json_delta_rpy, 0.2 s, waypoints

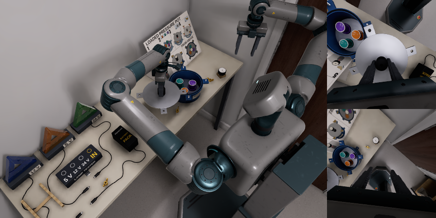R 427 -405 327, 0 0 -100, -76 -65 0, 68. L 604 1 163, 0 1 -100, -71 70 1, 42. Base. Camera -99 546 1189, 47 -37 -80, -63 -78 -1

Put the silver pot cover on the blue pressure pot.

{"right": {"position": {"x": -0.3, "y": 0.3, "z": 0.2}}, "left": {"position": {"x": 7.7, "y": -86.9, "z": 7.9}, "rotation": {"roll": -0.2, "pitch": -0.4, "yaw": -0.8}, "grip": 0.25}, "base": {"forward": 0.0, "left": 0.1, "turn_left": 0.0}}
